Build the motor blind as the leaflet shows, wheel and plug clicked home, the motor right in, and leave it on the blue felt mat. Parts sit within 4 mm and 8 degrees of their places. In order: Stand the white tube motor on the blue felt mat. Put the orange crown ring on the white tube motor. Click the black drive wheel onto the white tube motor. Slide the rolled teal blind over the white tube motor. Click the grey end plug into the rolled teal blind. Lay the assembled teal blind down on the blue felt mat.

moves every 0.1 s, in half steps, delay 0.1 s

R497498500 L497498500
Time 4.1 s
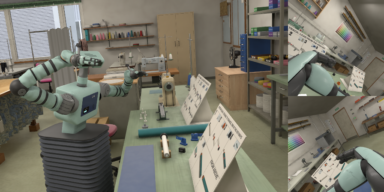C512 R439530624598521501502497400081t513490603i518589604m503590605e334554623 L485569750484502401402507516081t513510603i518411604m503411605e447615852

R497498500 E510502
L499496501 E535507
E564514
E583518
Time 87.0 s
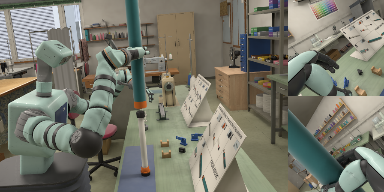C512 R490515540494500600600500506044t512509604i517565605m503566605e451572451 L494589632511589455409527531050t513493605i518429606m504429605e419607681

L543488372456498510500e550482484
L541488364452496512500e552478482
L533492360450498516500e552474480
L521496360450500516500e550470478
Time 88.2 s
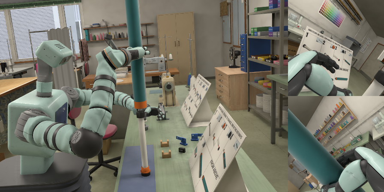C512 R490515540494500600600500506043t512509604i517565605m503566605e451572451 L500591561481514403402508520050t513493605i518429606m504429605e446586671

L476512490484510514500e514470492
L480508496490506510500e510476494
L486502498494504506500e506484496
Le506492494
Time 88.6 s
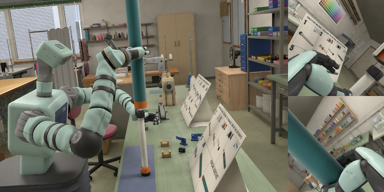C512 R490515540494500600600500506043t512509604i517565605m503566605e451572451 L495594560474500403403500526050t513493605i518429606m504429605e448581670

hold
hold
hold
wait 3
R494500500500504500500 L490496482t500496500i500504500m500505500
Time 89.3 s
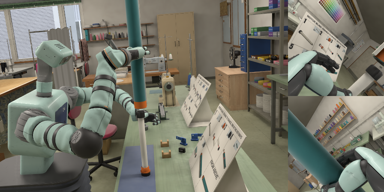C512 R490515540494500600600500506043t512509604i517565605m503566605e451572451 L495594560473500404404500527050t513493605i518429606m504429605e448580670

R492504502500508500500 L484496462e504562480
R492506502500510500500 L480496446500502500500i500504500m500505500e496616464
R492506502498508500500 L478496442t500496500i500505500m500505500e488642444
R494502500498504498500 L480496448t500496500i500505500m500505500e488616438
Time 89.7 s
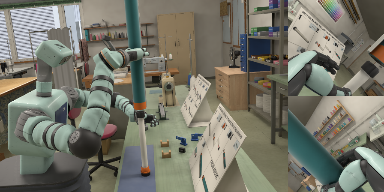C512 R490517540499500600600500501043t512509604i517565605m503566605e449572449 L493594552472500404404500528043t513489605i518433606m504434605e448594665

R496496500500502498500 L484496456i500506500m500505500e496572446
L488496468500498500500t499496500i500507500m500505500e500540462
L492496480t499495500i500507500m500505500
L494496490t500495500i500507500m500505500
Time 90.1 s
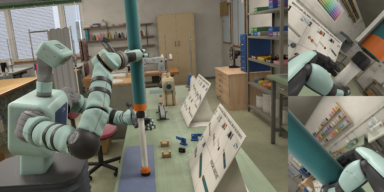C512 R490518540502500600600499498043t513509604i517565605m503566605e449572449 L490594543473500404404500527033t513486605i518440606m504440605e447613654

Lt500494500i500507500m500505500
Lt500494500i500507500m500505500
R496496502 Lt500494500m500506500
Lt500497499i500504499m500501499
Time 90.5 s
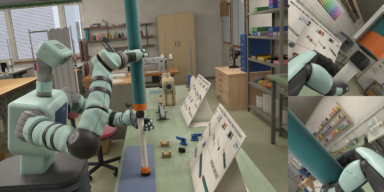C512 R489518540502500600600499498043t513509604i517565605m503566605e449572449 L490593541473500404404500527022t513481605i518446606m504445606e446614652

Lt501488497i500509497m500503498
R496496502 Lt502479493i499514494m500505497
R496496504 Lt503472490i499518493m500508497
hold
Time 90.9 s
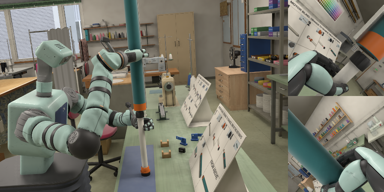C512 R489518540502500600600499498043t513509604i517565605m503566605e449572449 L490594541473500404404500527019t513479605i518448606m504447605e446614652

R496496502 Li499518493m500508497
Lt502475491i498519492
hold
R496500502500504500500
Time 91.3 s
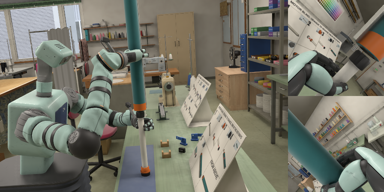C512 R489518541502500600600499498043t513509604i517565605m503566605e449572449 L490594541473500404404500527018t513478605i518448606m503447605e446614652

R494504502500510500500
R492504500500510500500
R494506500
R498506502
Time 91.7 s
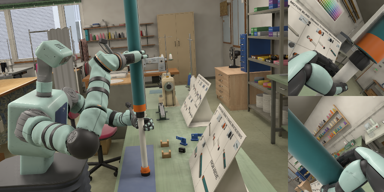C512 R489519541507500600600500493043t513509604i517565605m503566605e448571448 L489593541473500404404500527018t513478605i517448606m503447605e447614652

R498506502
R496506502
R496506502
R496506502
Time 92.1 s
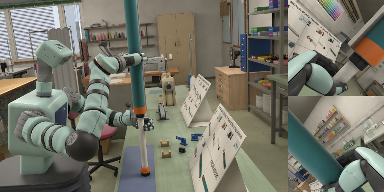C512 R489521541507500600600500493043t513509604i517565605m503566605e448573448 L490593541473500404404500527018t513478605i517448606m503447605e447614652

R496506502
R498506500
R498506500
R496506502
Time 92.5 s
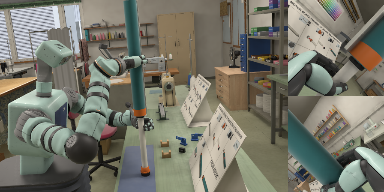C512 R489524541507500600600500493043t513509604i517565605m503566605e447575447 L489593541473500404404500527018t513478605i517448606m503447605e447614652

R496506502
R498504502
R498500502
hold
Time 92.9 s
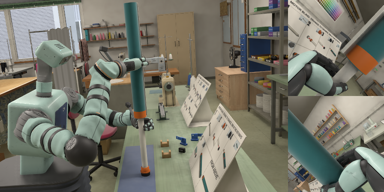C512 R489526541507500600600500493043t513509604i517565605m503566605e447576447 L489593541473500404404500527018t513478605i517448606m503447605e447614652

hold
L496498502t501487497i500510497m500504499
L496500502t501500500i500501500m500501500
L496500500t500501500i500499500m500499500
Lt500501500i500498500m500498500
Lt499501500i500498500m500498500
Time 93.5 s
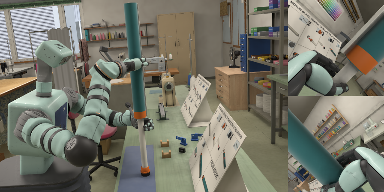C512 R489526541507500600600500493043t513509604i517565605m503566605e447576447 L489594541473500404404500527021t513480605i517447606m503446606e446614653

L498496504t499502500i500498500m500497500
L502494520t499507500i500490499m500492500
L506494538t500508500i500489499m500490500
L508496552t500505499i500491499
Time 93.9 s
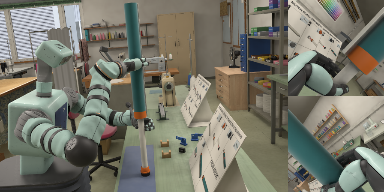C512 R489526541507500600600500493043t513509604i517565605m503566605e447576447 L490594543473500404404500527027t513483605i517443606m503442606e446613654

R496500502 L512496558
R496516500 L514496556i500499500e524338554
R498536498 L512496546e516364532
R498556498 L502494524
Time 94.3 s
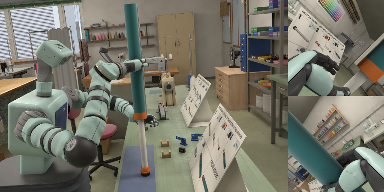C512 R489528541507500600600500493043t512509604i517565605m503566605e446578447 L493594555473500404404500527041t513487604i517434605m503434606e448590667

R498568498
R498574498
R500578498 L496496500
R498580500
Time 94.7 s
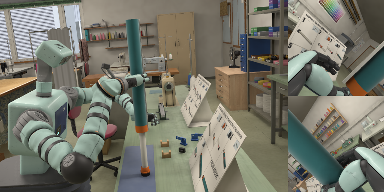C512 R489543540507500600600499493043t513509604i517565605m503566605e442590445 L494594558473500404404500527041t513487604i517434605m503434606e449581669

R496580500
R498582500
R498582502i500484496m500491498
R496572502 L496498498
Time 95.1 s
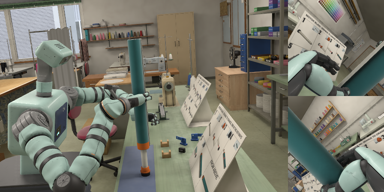C512 R490562540507500600600499493043t513509604i517565605m503566605e434605445 L494593558473500404404500527041t513487604i517434605m503434606e449581669

R496560502
R498542500
R498526500
R498512500
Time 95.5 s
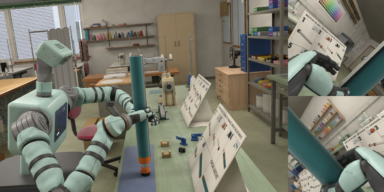C512 R490576540507500600600499493043t513509604i517565605m503566605e427615446 L494594558473500404404500527041t513487604i517434605m503434606e449581669

hold
R496496500498500500500
hold
hold
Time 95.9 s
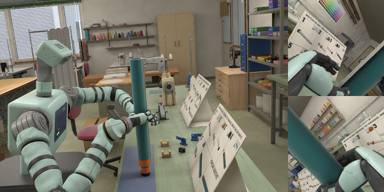C512 R489578540507501600600500493043t513509604i517565605m503566605e426615446 L494594558473500404404500527041t513487604i517434605m503434606e449581669

hold
L492508502508496496500
L486522502518494494500
L482534506524492494500e450646496
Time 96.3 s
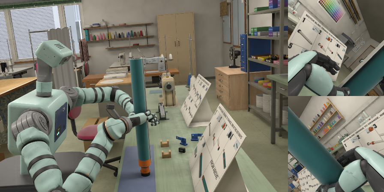C512 R489578540507501600600500493043t513509604i517565605m503566605e426615446 L494595558474503403403500526041t513487604i517434605m503434606e448583670

L482540516528486492500e444640488
L486544522532482490500e456580492
L484544514532484490500
R498496500 L484546512532486490500
